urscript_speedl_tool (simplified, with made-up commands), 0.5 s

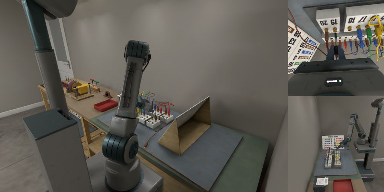R 34 497 985, 54 66 52, -70 1 71, 12. Base. Camera 629, -1 36 93, 100 4 0

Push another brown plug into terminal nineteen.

speedl(in_tool([0.037, 0.000, 0.034, 0.00, 0.00, 0.00]), a=5)
rq_move(255)
set_base([0.000, 0.000, 0.000])
